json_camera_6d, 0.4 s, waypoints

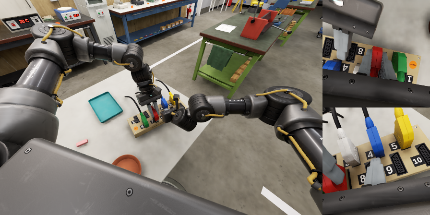R 29 18 646, -30 -15 94, 92 -30 25, 0. L -33 32 590, 26 87 41, -86 40 -32, 19. Base. Head 17 52. Camera 574, 0 -62 -78
{"right": {"position": [0.029, 0.018, 0.646], "rotation": [-0.249, -0.941, -0.227, 0.920, -0.304, 0.250], "gripper": 0.000}, "left": {"position": [-0.033, 0.032, 0.590], "rotation": [0.445, 0.273, -0.853, -0.857, 0.404, -0.318], "gripper": 0.019}, "base": [0.000, 0.000, 0.000], "head": [0.302, 0.902]}

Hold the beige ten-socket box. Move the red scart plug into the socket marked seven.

{"right": {"position": [0.031, 0.030, 0.662], "rotation": [-0.269, -0.945, -0.185, 0.918, -0.310, 0.249], "gripper": 0.000}, "left": {"position": [-0.034, 0.037, 0.600], "rotation": [0.446, 0.271, -0.853, -0.857, 0.403, -0.320], "gripper": 0.000}, "base": [0.000, 0.000, 0.000], "head": [0.299, 0.902]}
